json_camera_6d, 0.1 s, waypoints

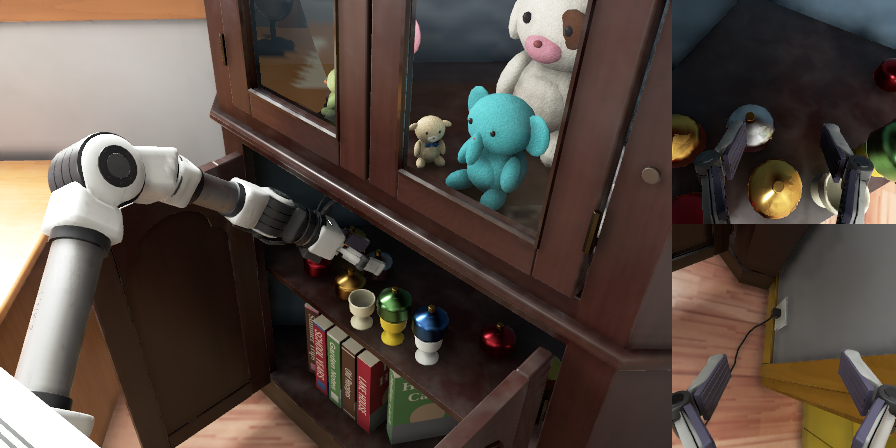R 324 581 629, 29 16 94, 89 -40 -20, 96. L 62 58 1186, 79 35 51, 31 48 -82, 69. Camera 867, -2 -79 -62
{"right": {"position": [0.324, 0.581, 0.629], "rotation": [-0.344, -0.901, 0.263, 0.893, -0.401, -0.204], "gripper": 0.096}, "left": {"position": [0.062, 0.058, 1.186], "rotation": [0.532, -0.802, -0.271, 0.311, 0.483, -0.819], "gripper": 0.069}}

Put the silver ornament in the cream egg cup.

{"right": {"position": [0.324, 0.582, 0.628], "rotation": [-0.345, -0.901, 0.262, 0.893, -0.401, -0.204], "gripper": 0.096}, "left": {"position": [0.063, 0.057, 1.197], "rotation": [0.549, -0.791, -0.271, 0.338, 0.506, -0.793], "gripper": 0.069}}
